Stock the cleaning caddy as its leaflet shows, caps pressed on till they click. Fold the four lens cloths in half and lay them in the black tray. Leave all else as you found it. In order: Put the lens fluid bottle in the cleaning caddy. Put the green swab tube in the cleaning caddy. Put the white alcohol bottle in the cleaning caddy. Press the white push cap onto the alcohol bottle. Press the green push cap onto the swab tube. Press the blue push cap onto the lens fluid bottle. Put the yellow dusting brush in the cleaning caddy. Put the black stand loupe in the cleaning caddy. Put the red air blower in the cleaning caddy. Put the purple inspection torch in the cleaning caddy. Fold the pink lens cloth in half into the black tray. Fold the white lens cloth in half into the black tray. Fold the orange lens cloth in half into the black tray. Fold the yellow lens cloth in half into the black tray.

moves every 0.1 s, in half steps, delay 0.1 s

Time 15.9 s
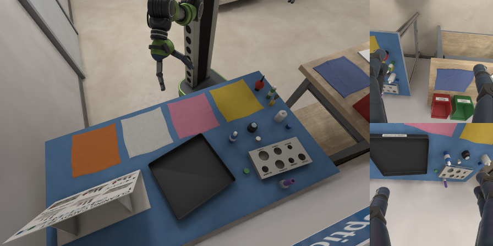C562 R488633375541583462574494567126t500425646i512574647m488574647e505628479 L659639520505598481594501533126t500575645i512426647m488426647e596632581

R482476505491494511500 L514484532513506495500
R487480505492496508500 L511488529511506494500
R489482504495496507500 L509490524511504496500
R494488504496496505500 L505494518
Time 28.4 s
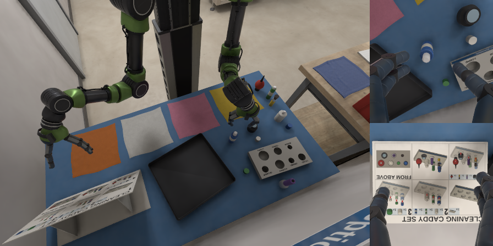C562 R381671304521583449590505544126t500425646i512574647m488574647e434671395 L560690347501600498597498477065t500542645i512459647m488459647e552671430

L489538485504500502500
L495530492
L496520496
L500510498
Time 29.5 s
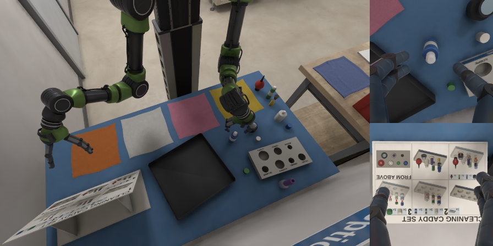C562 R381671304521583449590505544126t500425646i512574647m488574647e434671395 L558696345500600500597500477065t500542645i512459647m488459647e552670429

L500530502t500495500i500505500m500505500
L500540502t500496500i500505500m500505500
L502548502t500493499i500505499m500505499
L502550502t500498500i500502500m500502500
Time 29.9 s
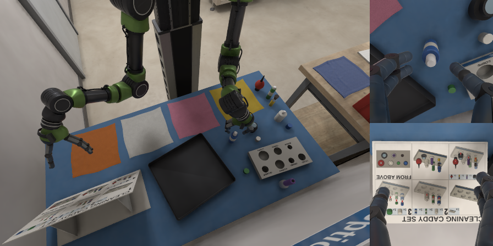C562 R381671304521583449590505544126t500425646i512574647m488574647e434671395 L558700345500600500597500477054t500536645i512464647m488464647e552671430

L500552502t500493499i500506499m500506499
L500548500t500501501i500500501m500500501
L500540500t500502501
L500528500
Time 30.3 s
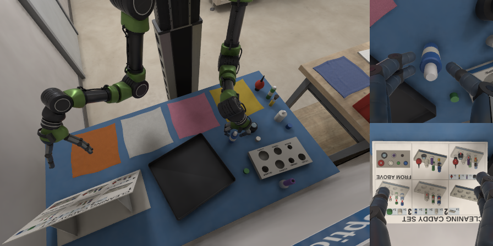C562 R381671304521583449590505544126t500425646i512574647m488574647e434671395 L558710344500600500597500477046t500531645i512468646m488468646e553671433

L502516502i500499500m500499500
hold
hold
hold
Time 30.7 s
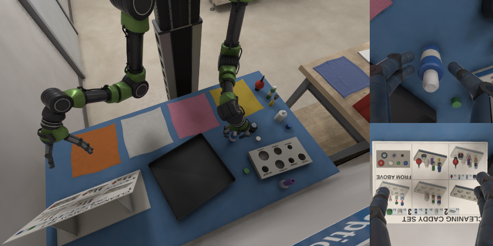C562 R381671304521583449590505544126t500425646i512574647m488574647e434671395 L558713344500600500597500477050t500534646i512467647m488467647e553672433

Lt500496500i500505500m500505500
Lt500495500
Lt500495500i500505500m500505500
Lt500495500i500505500m500505500
Lt500495500i500505500m500505500
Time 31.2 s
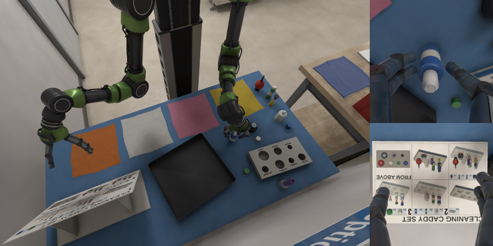C562 R381671304521583449590505544126t500425646i512574647m488574647e434671395 L558713344500600500597500477040t500529646i512472647m488472647e553672433

Lt500495500i500505500m500505500
Lt500495500i500505500m500505500
Lt500495500i500505500m500505500
Lt500495500i500505500m500505500
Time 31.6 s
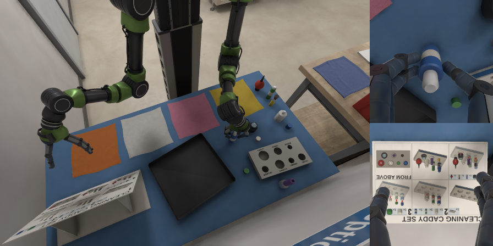C562 R381671304521583449590505544126t500425646i512574647m488574647e434671395 L558713344500600500597500477028t500523646i512478647m488478647e553672433

Lt500498499i500501499m500502499
Lt500495498i500503499m500504499
Lt500492497i500506498m500506498
Lt500491497i500507498m500507498
hold
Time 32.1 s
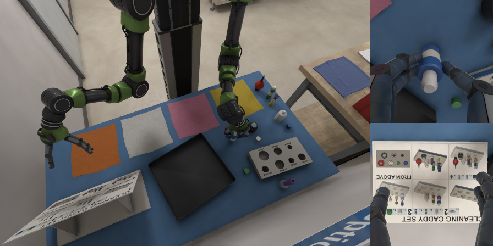C562 R381671304521583449590505544126t500425646i512574647m488574647e434671395 L558713344500600500597500477026t500522645i512479647m488478647e553672433

Li500507498m500508498
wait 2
L500492502
L502482502
L502468502
L506454500
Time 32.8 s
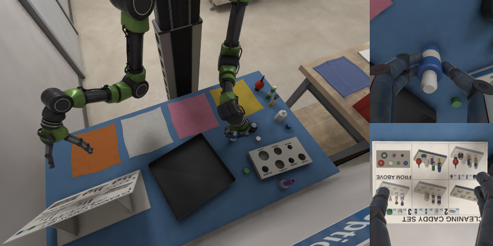C562 R381671304521583449590505544126t500425646i512574647m488574647e434671395 L558712344500600500597500477026t500522645i512479647m488479647e553671433

L512440499500500502500
L525432494
L545442488
L568460481
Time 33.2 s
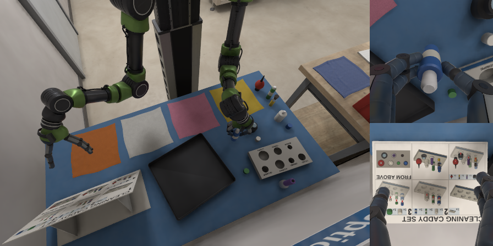C562 R381671304521583449590505544126t500425646i512574647m488574647e434671395 L561702343499600500597501477026t500522645i512479647m488479647e553671429

L584480479
L590490477
L592496475
L592496473
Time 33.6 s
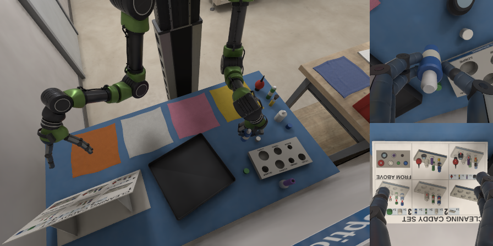C562 R381671304521583449590505544126t500425646i512574647m488574647e434671395 L575698339499600500597501477026t500522645i512479647m488479647e557669425

L594498476
L592498475
L594498476
L592498475
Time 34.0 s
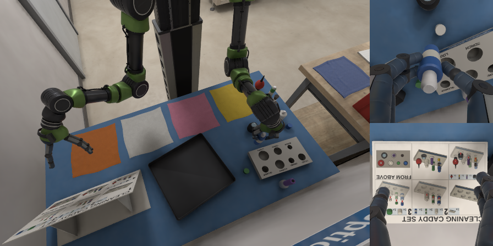C562 R381671304521583449590505544126t500425646i512574647m488574647e434671395 L591698335499600500597501477026t500522645i512479647m488479647e562667420

L592498475
L592496475
L594498476
L594498476
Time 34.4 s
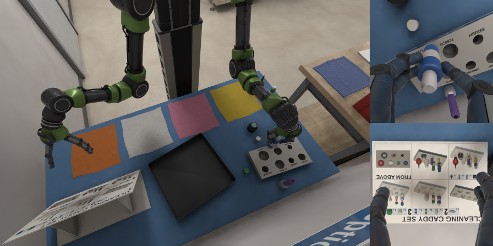C562 R381671304521583449590505544126t500425646i512574647m488574647e434671396 L606698330499600500597501477026t500522645i512479647m488479647e569663414

L592498475
L592496475
L592496475
L592496475
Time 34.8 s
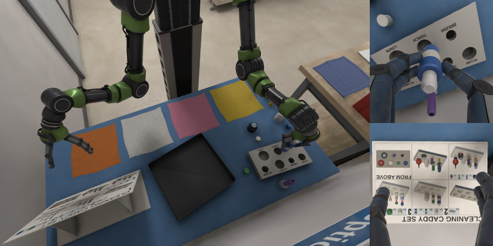C562 R381671304521583449590505544126t500425646i512574647m488574647e434671396 L622698325499600500597501477026t500522645i512479647m488479647e576658407

L590498477
L584500479
L568508483
L549518488
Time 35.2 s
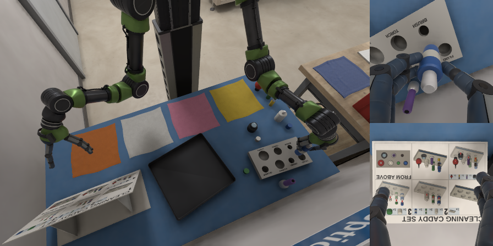C562 R381671304521583449590505544126t500425646i512574647m488574647e434671396 L638698321499600500597501477026t500522645i512479647m488479647e584651401

L527522494
L512522499
hold
hold
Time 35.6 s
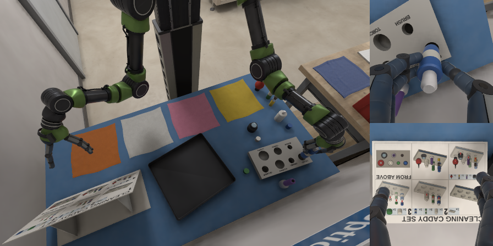C562 R381671304521583449590505544126t500425646i512574647m488574647e434671396 L642702319499600500597501477026t500522645i512479647m488479647e586649400

hold
L500500502
hold
hold
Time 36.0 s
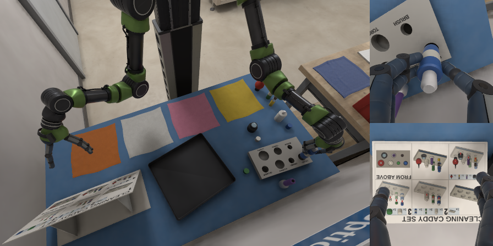C562 R381671304521583449590505544126t500425646i512574647m488574647e434671396 L642703319499600500597501477026t500522645i512479647m488479647e586649400

L502502502
L502508502
L502512502
L500512502
L500512502
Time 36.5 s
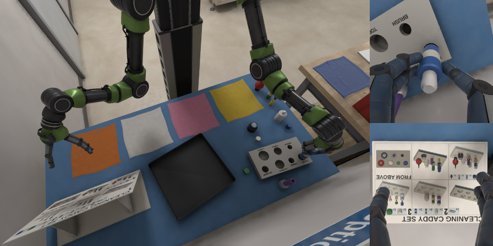C562 R381671304521583449590505544126t500425646i512574647m488574647e434671396 L642704319499600500597501477026t500522645i512479647m488479647e586649400

L500512502
L500512502
L502510502
L500510502
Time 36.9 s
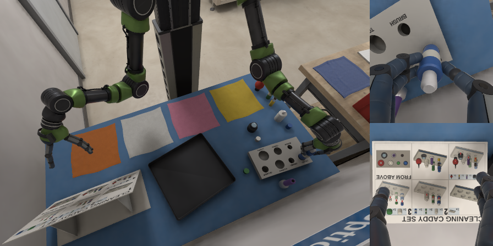C562 R381671304521583449590505544126t500425646i512574647m488574647e434671396 L642706319499600500597501477026t500522645i512479647m488479647e586649400

L500512504
L500512504
L500512504
L502510502
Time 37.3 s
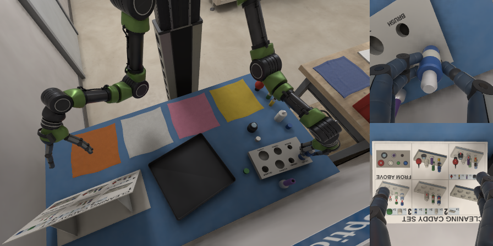C562 R381671304521583449590505544126t500425646i512574647m488574647e434671396 L642709319499600500597501477026t500522645i512479647m488479647e586649400

L502510502
hold
hold
L500500502
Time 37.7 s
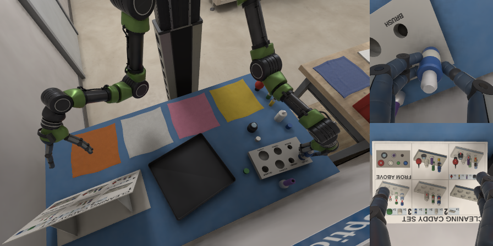C562 R381671304521583449590505544126t500425646i512574647m488574647e434671396 L643711319499600500597501477026t500522645i512479647m488479647e586649400

hold
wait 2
Lt500496499i500504499m500504499
Lt500500501i500501500m500501500
Lt500502500i500498500m500498500
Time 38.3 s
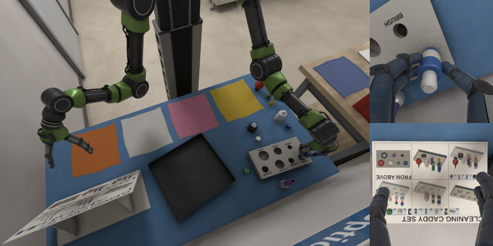C562 R381671304521583449590505544126t500425646i512574647m488574647e434671396 L642711319499600500597501477026t500522645i512479647m488478647e586649400

Lt500502500i500497500m500497500
Lt500503499i500496500m500496500
Lt500507500i500492500m500492500
Lt500508500i500492500m500492500
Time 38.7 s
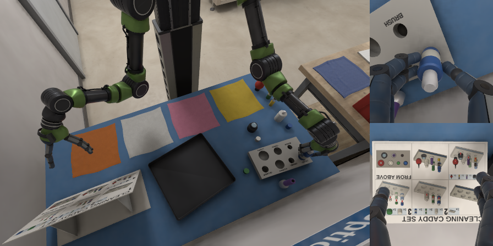C562 R381671304521583449590505544126t500425646i512574647m488574647e434671396 L642711319499600500597501477033t500525645i512475647m488475647e586649400

hold
hold
hold
Lt500501500
hold
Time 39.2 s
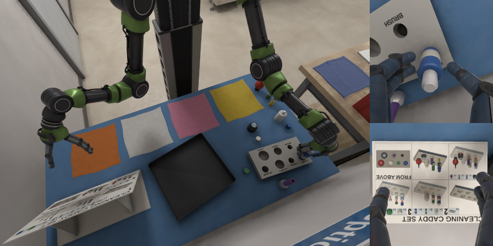C562 R381671304521583449590505544126t500425646i512574647m488574647e434671396 L642711319499600500597501477047t500533645i512468647m488468647e586649400

hold
L500492504
L500482504
L500468504
L500454502
L500438502
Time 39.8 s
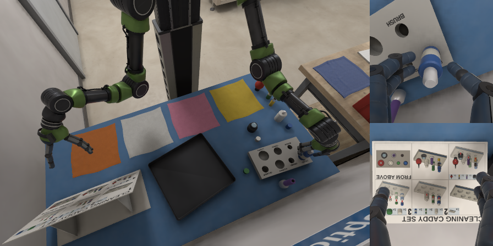C562 R381671304521583449590505544126t500425646i512574647m488574647e434671396 L642708319499600500597501477048t500533645i512468647m488468647e586649400

L500426504
L499420518
L495422536500496500500
L491442559500492500500
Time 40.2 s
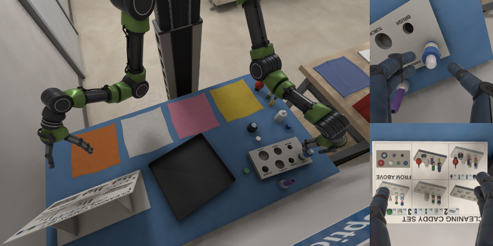C562 R381671304521583449590505544126t500425646i512574647m488574647e434671396 L642695320499600500597500477048t500533645i512468647m488468647e586650401

L487466579500490500500
L484486593500488500500
L484494597502488500500
L484498597502486500500
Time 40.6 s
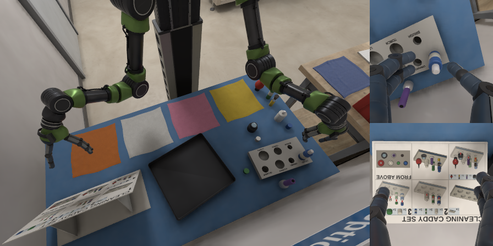C562 R381671304521583449590505544126t500425646i512574647m488574647e434671396 L640689333500600499599500483048t500533645i512468647m488468647e582658411

L482498597502486500500
L482500597500488500500
L482498597500488500500
L484498599500488500500
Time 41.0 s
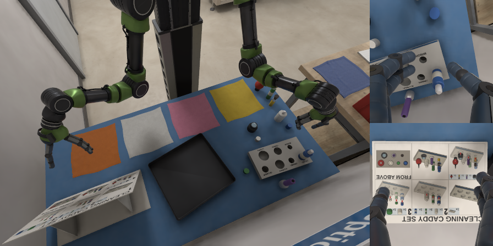C562 R381671304521583449590505544126t500425646i512574647m488574647e434670396 L637689347500600499599500490048t500533645i512468647m488468647e579664419

L484498599502486502500
L484498597502486502500
L484498597502488500500
L482498597500488500500
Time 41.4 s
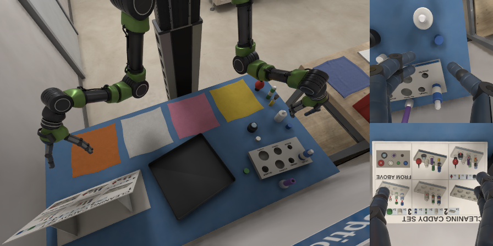C562 R381671304521583449590505544126t500425646i512574647m488574647e434670395 L634689364500600499600500498048t500533645i512468647m488468647e574669431

L484500597500488500500
L482500597500488500500
L482500597502488500500
L482498597502486500500
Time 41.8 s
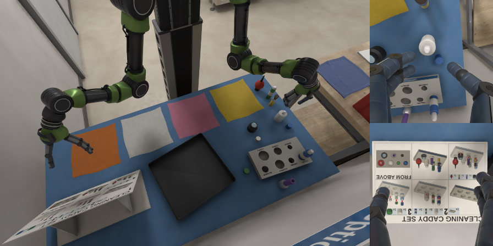C562 R381671304521583449590505544126t500425646i512574647m488574647e434670395 L631689382500600499600500506048t500533645i512468647m488468647e566673444

L484498597502486500500
L484498597500486500500
L484500597500488500500
L484502595500488500500
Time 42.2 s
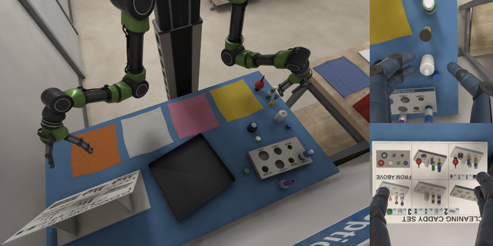C562 R381671304521583449590505544126t500425646i512574647m488574647e434670395 L628689399501600499599500514048t500533645i512468647m488468647e559675454

L485506587502488500500
L486518569
L490528551
L495532532
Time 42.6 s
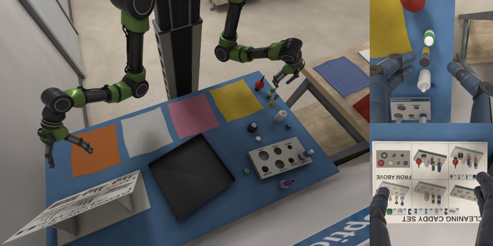C562 R381671305521583449590505544126t500425646i512574647m488574647e434670395 L626690411500600500598500519048t500533645i512468647m488468647e553675461

L498526520
L499516510
hold
hold
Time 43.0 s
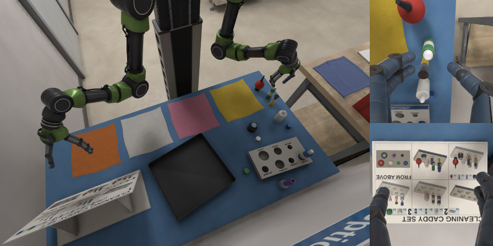C562 R381671304521583449590505544126t500425646i512574647m488574647e434670395 L625695416500600500598500520048t500533645i512468647m488468647e549674464

hold
L500506504t500496500i500504500m500504500
L498514504t500497499i500503499m500503499
L496526506500498502500t500497500i500503500m500504500
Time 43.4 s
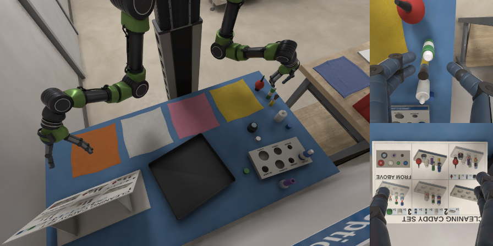C562 R381671304521583449590505544126t500425646i512574647m488574647e434670395 L625696416500600500598499520043t500531645i512471647m488470647e548674465

L494534505t500498500i500502500m500503500
L496542504t500495499i500504499m500505499
L498546502t500500501i500501500m500500499
L500546502t500501501m500499500
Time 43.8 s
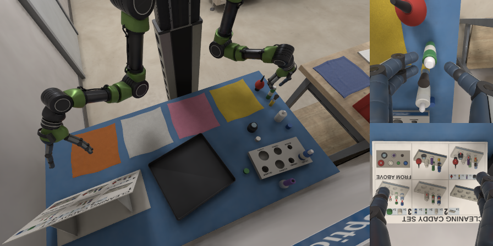C562 R381671304521583449590505544126t500425646i512574647m488574647e434670395 L624702416500600500598500521036t500527645i512473646m488474646e546674467

L500544502
L500534502i500499500
L500526502
hold
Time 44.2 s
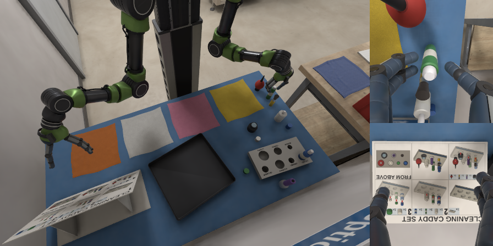C562 R381671304521583449590505544126t500425646i512574647m488574647e434670395 L624708416500600500598500521040t500529646i512472646m488472647e545674468

hold
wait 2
Lt500494500i500505500m500505500
hold
Lt500494500m500505500
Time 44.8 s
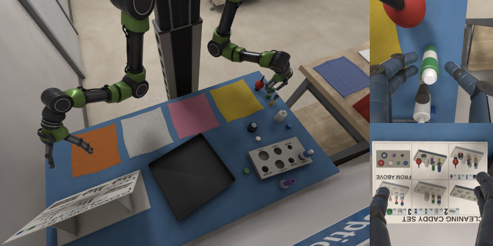C562 R381671304521583449590505544126t500425646i512574647m488574647e434670395 L624710416500600500598500521038t500528646i512473646m488473647e544674468

Lt500494500i500505500m500505500
Lt500494500i500505500m500505500
Lt500494500m500505500
Lt500494500i500505500m500505500
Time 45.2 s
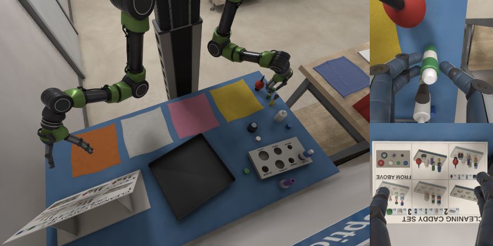C562 R381671304521583449590505544126t500425646i512574647m488574647e434670395 L624709416500600500598500521024t500520646i512479646m488479647e544674468

Lt500499499i500505500m500501500
Lt500500499
Lt500496499i500501500m500503499
Lt500492498i500501499m500505498
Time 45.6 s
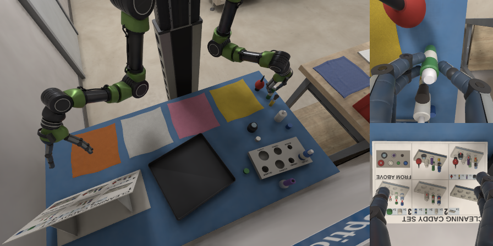C562 R381671304521583449590505544126t500425646i512574647m488574647e434670395 L624709416500600500598500521019t500519646i512483647m488480647e544674468

Lt500490497i500503498m500506498
Lt500492497
Li500505499m500507498
Lt500493498i500505499
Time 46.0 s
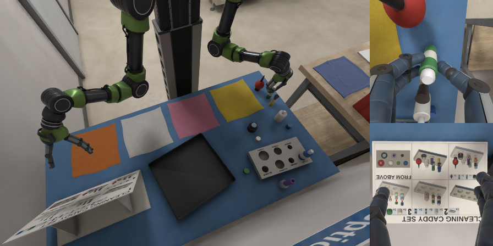C562 R381671304521583449590505544126t500425646i512574647m488574647e434670395 L624709416500600500598500521017t500516645i512483646m488480647e544674468

Lm500508498
hold
Li500505498
Lt500492497
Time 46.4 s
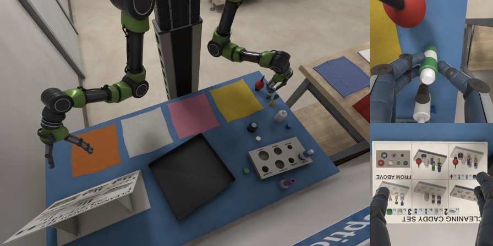C562 R381671304521583449590505544126t500425646i512574647m488574647e434670395 L624709416500600500598500521017t500516646i512483646m488481647e544674468

L500494502
L500484504i500505498
L502470502m500508497
L502456502i500506498m500509497
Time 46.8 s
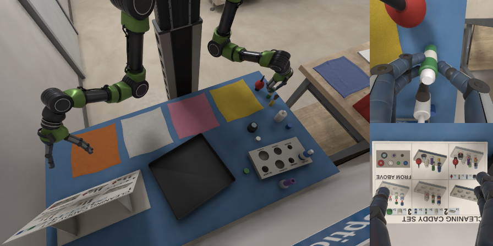C562 R381671304521583449590505544126t500425646i512574647m488574647e434670395 L624707416500600500598500521017t500516645i512483646m488480647e545674468

L502440502
L500426504t500491497
L500414504
L500408500
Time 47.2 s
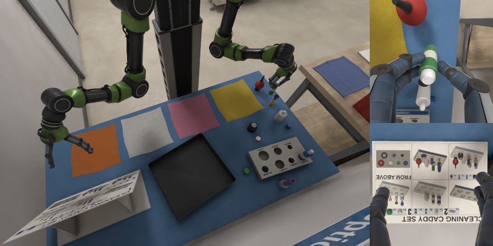C562 R381671304521583449590505544126t500425646i512574647m488574647e434670395 L624696416500600500598500521017t500516645i512483646m488481647e548674465

L501410488500504500500
L500420472500508500500
L500446448500514502500
L500472426500518502500
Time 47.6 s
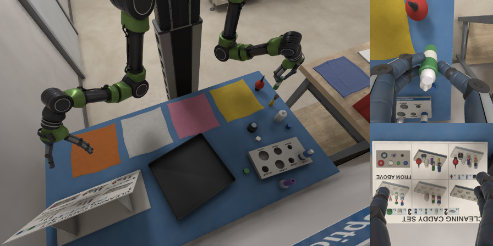C562 R381671304521583449590505544126t500425646i512574647m488574647e434670395 L624682411500600500599500517017t500516645i512483646m488481647e556675458

L499492412500522500500
L498498405500524500500
L498500405498524500500
L500498404498524500500
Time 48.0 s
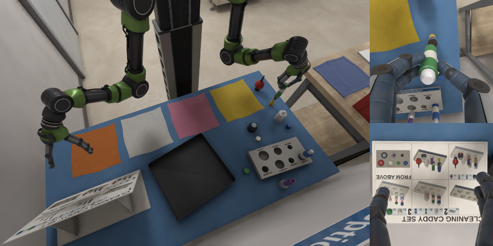C562 R381671304521583449590505544126t500425646i512574647m488574647e434670395 L623681395500600501600500503017t500516645i512483646m488481647e562674450

L500498404498524500500
L500498404498524500500
L500498406498524500500
L500500406498524500500
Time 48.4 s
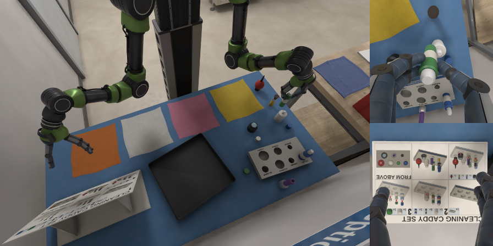C562 R381671304521583449590505544126t500425646i512574647m488574647e434670395 L623681381500600500600500491017t500516645i512483646m488481647e566673443

L500500406498524500500
L500502406498522500500
L502504406498522500500
L504506406498522502500
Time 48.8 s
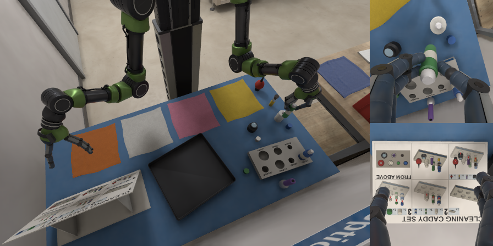C562 R381671304521583449590505544126t500425646i512574647m488574647e434670395 L623681362500600500597500476017t500516645i512483646m488481647e571670431

L508510406500522502500
L510512408500520502500
L510516408500518502500
L511516409498518500500
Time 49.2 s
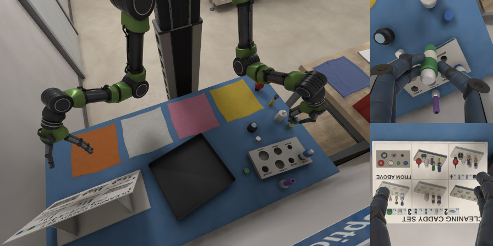C562 R381671304521583449590505544126t500425646i512574647m488574647e434670395 L625684345499600501593502464017t500516645i512483646m488481647e574665421

L512518409498518500500
L512518409498520500500
L512518409498520502500
L512520409498518502500
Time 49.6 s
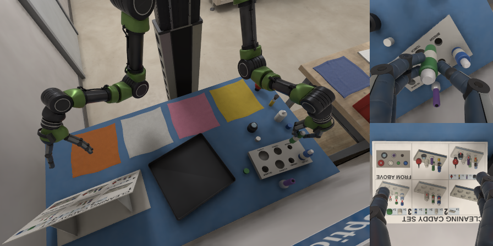C562 R381671304521583449590505544126t500425646i512574647m488574647e434671396 L627687329498600501588502453017t500516645i512483646m488481647e578659411

L511524417498518502500
L510532427498516500500
L508540450
L504546474
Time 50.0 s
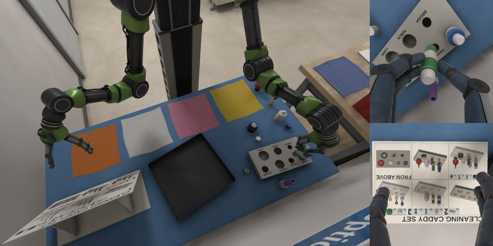C562 R381671304521583449590505544126t500425646i512574647m488574647e434671396 L628692315498600501584502445017t500516645i512483646m488481647e581653402

L502542494
L500532502500500500500
hold
L500508502
